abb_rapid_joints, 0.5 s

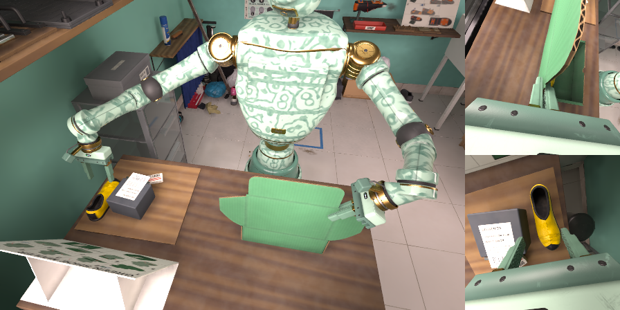R joints 45 58 -18 61 93 -105 16, 507 -601 124, 20 1 -98, 3 -100 0, 70. L joints 67 35 -44 75 127 -106 -26, 577 175 222, 2 -65 -76, -100 -1 -1, 3. Torso joints 326. Base. Camera 1018 1 838, -70 -16 -70, -21 98 -1
T_ROB_R: MoveAbsJ [45.2,58.1,-17.7,61.2,92.8,-104.6,15.9], vmax, fine, tool0;
T_ROB_R: g_MoveTo 70.4;
T_ROB_L: MoveAbsJ [67.2,34.8,-43.6,74.6,127.0,-106.3,-26.2], vmax, fine, tool0;
T_ROB_L: g_MoveTo 2.6;
Set_torso [326.0];
Set_base [0.0,0.0,0.0];

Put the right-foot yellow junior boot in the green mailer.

T_ROB_R: MoveAbsJ [49.3,50.1,-19.5,43.9,82.5,-92.2,1.4], vmax, fine, tool0;
T_ROB_R: g_MoveTo 67.5;
T_ROB_L: g_MoveTo 0.5;
Set_base [0.0,-0.1,0.0];
